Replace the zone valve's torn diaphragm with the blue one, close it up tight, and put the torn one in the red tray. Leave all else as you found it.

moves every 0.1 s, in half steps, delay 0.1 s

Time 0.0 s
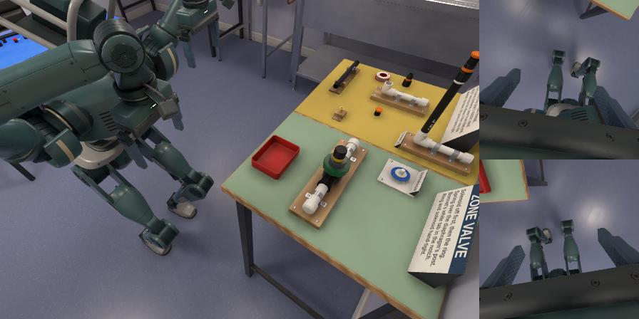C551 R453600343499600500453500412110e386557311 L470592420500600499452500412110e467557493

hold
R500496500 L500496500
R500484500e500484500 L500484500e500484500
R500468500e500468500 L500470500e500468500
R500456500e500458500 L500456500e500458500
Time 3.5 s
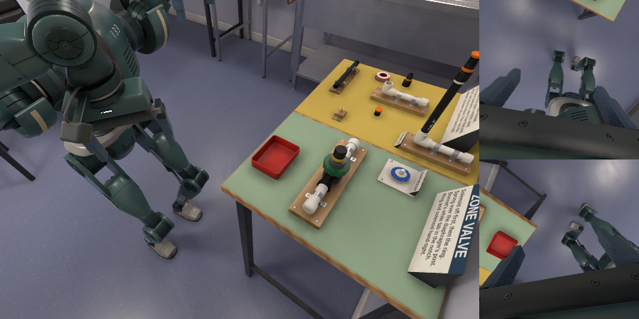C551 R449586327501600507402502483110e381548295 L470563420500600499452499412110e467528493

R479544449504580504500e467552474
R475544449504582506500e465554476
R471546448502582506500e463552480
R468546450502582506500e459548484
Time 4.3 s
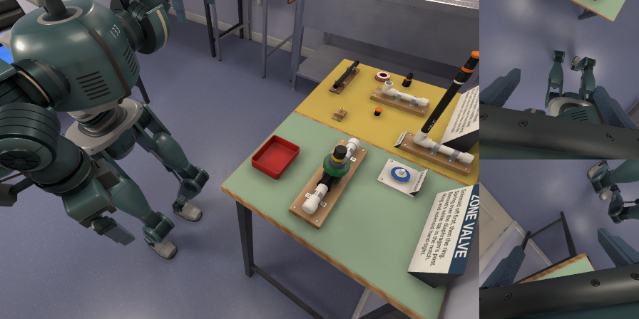C551 R438605305503600508448495585110e365570286 L470563420500600499452499412110e467529493

R464532462498566506500e464524500 L500500500
R466528466496560506500e466524500
R467524470496552506500e470522501
R469520474496546504500
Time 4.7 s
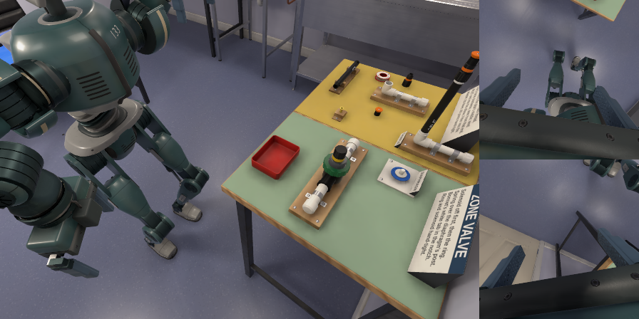C551 R430612297502600504496496600110e356576286 L470563420500600499452500412110e467528493

R475516479496538502500
R481512485496530502500
R485508489498522502500
R490506494500512502500
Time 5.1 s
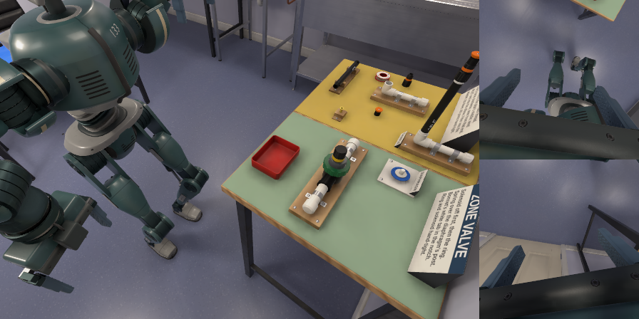C551 R424616292501600500526499597110e351579287 L470563420500600499452500412110e467528493

R496502496
hold
R500500500500500500500
hold
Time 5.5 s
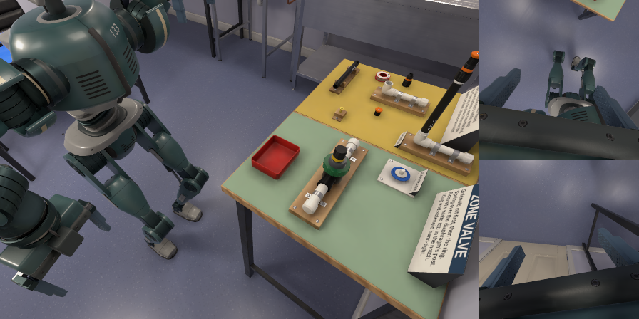C551 R423617291500600500531500595110e350579287 L470563420500600499452500412110e467528493

hold
L502500498500502500500
L506500490500508498500
L511502479502516496500
L518504465504524494500
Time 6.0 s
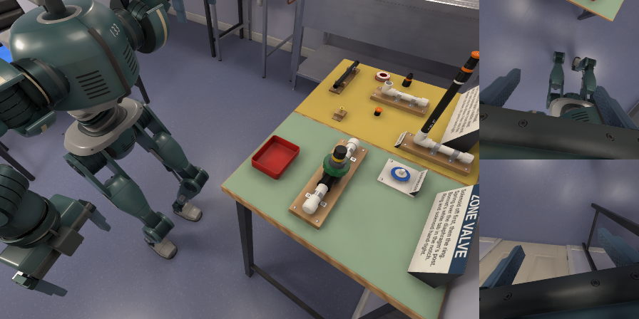C551 R423617291500600500531500595110e350579287 L471563418501600499448500414110e467528492

L524508451504534494500
L531512437506544492500
L532518425508552492500
L530526413508560492500e531514409
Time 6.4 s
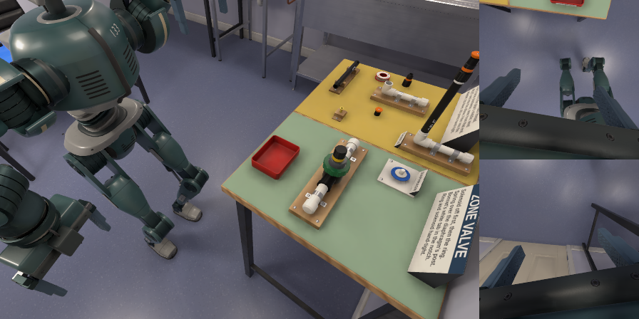C551 R423617291500600500531500595110e350579287 L476565407507600503427507432110e471527481

L527534403508566494500e533524402
L521542395508572496500e531532395
L512552386508576498500e529542391
L502562384508578500500e524552389
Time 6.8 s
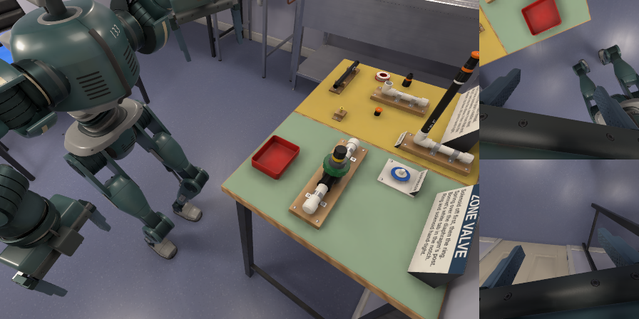C551 R423617291500600500531500595110e350579287 L481573385512599505403513478110e478531460

L492570383506580502500e515560391
L482574387506580506500e509570394
L471576394504576508500e501574400
L463576404502572508500e494576412
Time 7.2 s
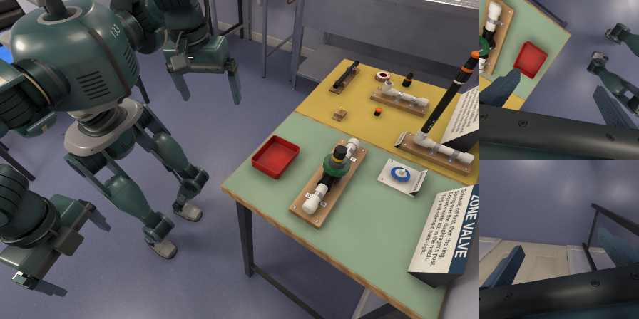C551 R423617291500600500531500595110e350579287 L479589361511599504407509536110e482544435

L456574414502566508500e486574419
L454570426502558510500e481568431
L455562438500552510500e481562445
L458552452498544508500e482554457
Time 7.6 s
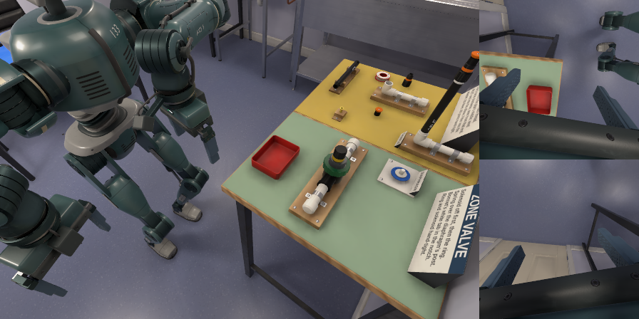C551 R423617291500600500531500595110e350579287 L469604343505600502434502575110e479560417

L464542462498534506500e482542465
L473530473500524506500e483530473
L483516485500514504500e491518486
L492508494
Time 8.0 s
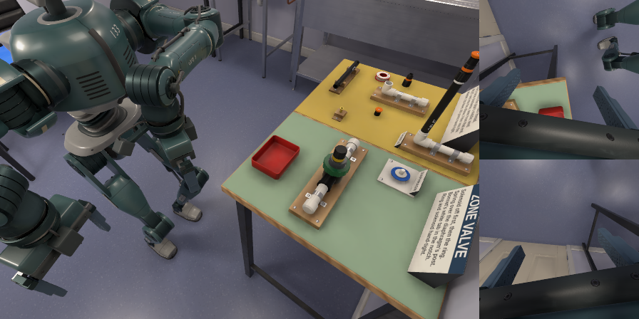C551 R423617291500600500531500595110e350579287 L462612335500600501453500588110e475569409

hold
L500500500500500500500
hold
R500500500500500500476 L502500502500500500460
R500500500500508500500 L500500500500506500460
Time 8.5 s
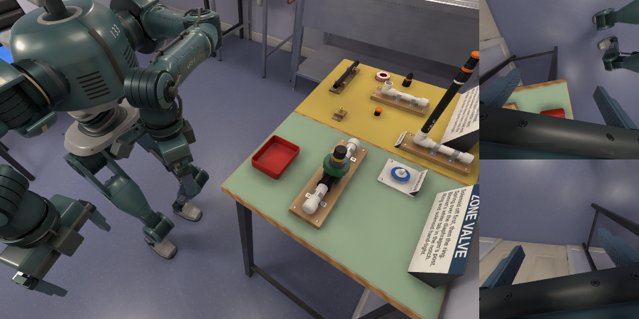C551 R423617291500600500531500595110e350579287 L461613335500600500454500589110e474570408

R500500500500518500500 L500500500500516500460
R500500500500538500500 L498500500500536500460
R500500500500560500500 L500500500500554500460
R500500500500580500500 L500500498500572500463
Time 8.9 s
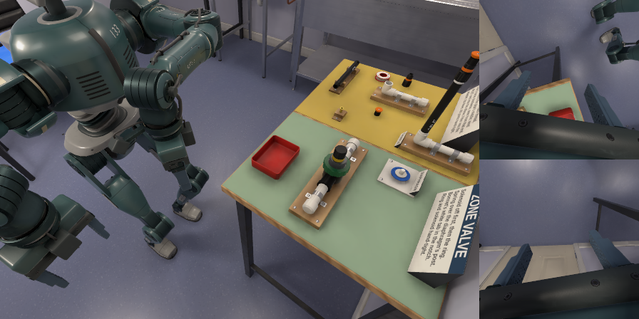C551 R423617291500600500551500586086e350579287 L461613335500600500472500596076e474571408

R500500500500592500500 L498498498500586502500
R500500500500590502500 L498498498500592502500e498498498
R500500500500582502500 L498500498500592500500
R502500500500562500500 L498500498500586500500
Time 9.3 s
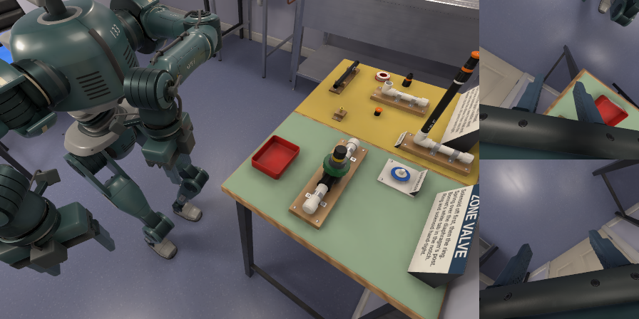C551 R423617291499600500592500538086e350579287 L461613335500600500535500594044e474571408

R500500500500540500500 L498500500500576502500
R500500500500522500500 L500500500500556500500
L500500500500536500500
L498500500500518500500
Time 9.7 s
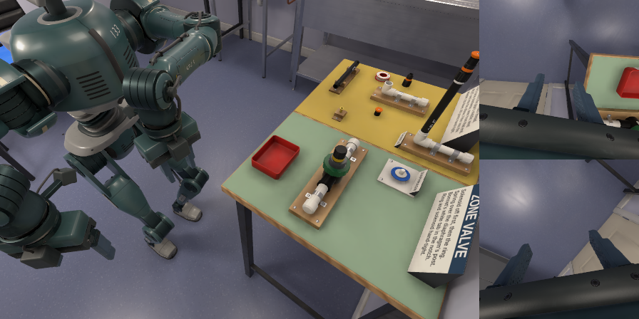C551 R423617291500600500599500512086e350580287 L461613335500600500575500566044e474572408

L500500500500506500500
hold
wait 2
B501501500
B503504499
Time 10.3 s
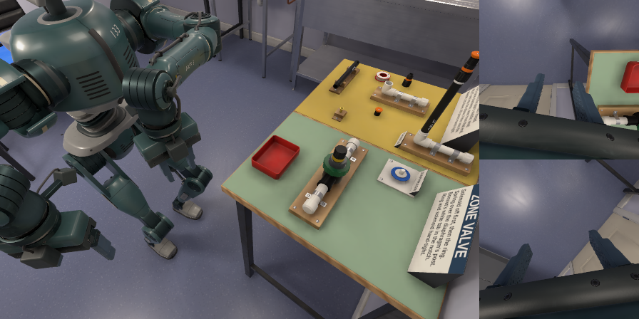C551 R423617291500600500599500512086e350580287 L461613335500600500579500562044e474572408

B506507498
B509511497
B512514496
B514517495
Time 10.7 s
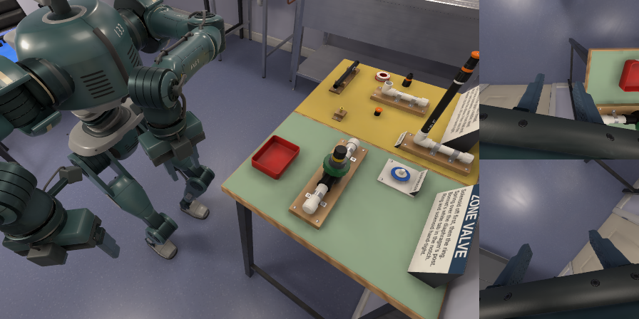C551 R425617292500600500599500512086e353580288 L464613335500600500579500561044e477572408

B517520494
B519524493
B522526492
B524528491
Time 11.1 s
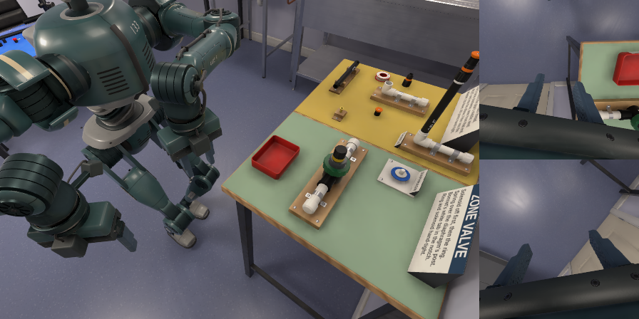C551 R434617295500600500600500510086e361580293 L473613338500600500580500560044e487572411

R500500500 B526530491
B527533490
L500500500 B528535490
B530536490
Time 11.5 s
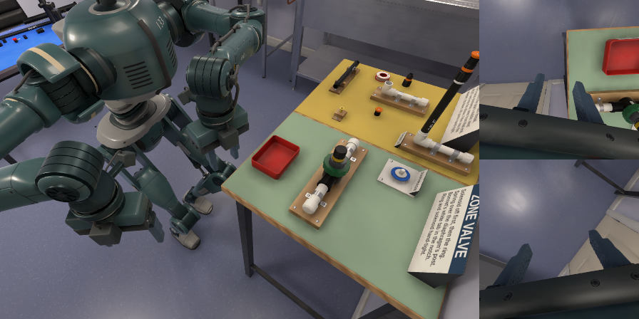C551 R446617300500600500600500507086e373580300 L486613342500600500582500558044e503572414

B531537489
B532538488
B532538488
B533538489
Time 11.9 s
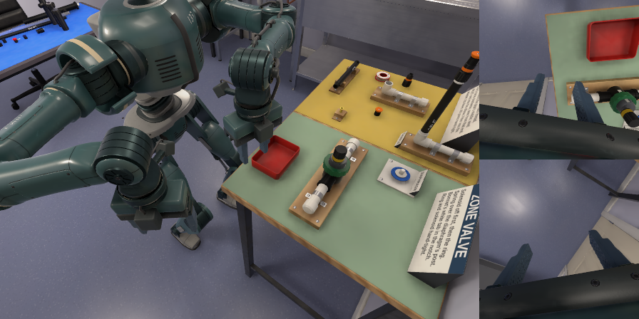C551 R462617306500600500600500504086e389580308 L503613346500600500584500555044e522572418

R500500500 B533539489
B532539489
B531538489
B531537489
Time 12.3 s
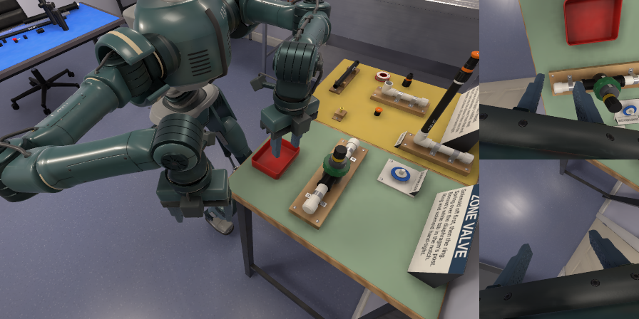C551 R479617311500600500600500500086e406580315 L521613350500600500585500552044e543572421

B530535489
B529534490
B527532490
B525530491
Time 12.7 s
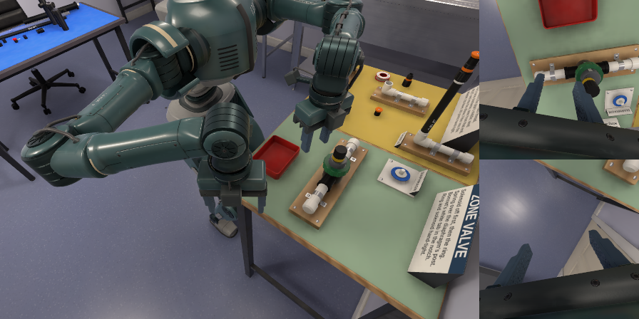C551 R494617315500600500600500497086e421580322 L538613352500600500587500549044e562572423

B523528492
B521526493
B519523493
B517520494
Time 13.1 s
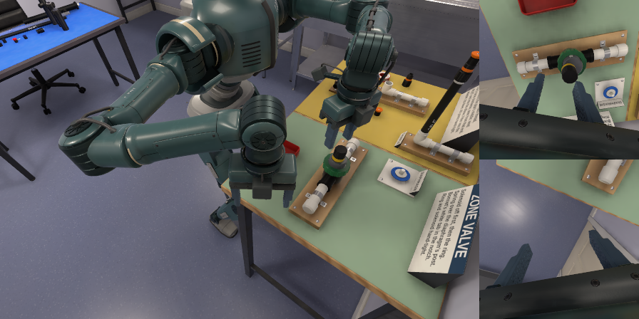C551 R506617318500600500600500495086e434580327 L551613354500600500588500547044e577572424

B514517495
B511513496
B509510497
B506507498
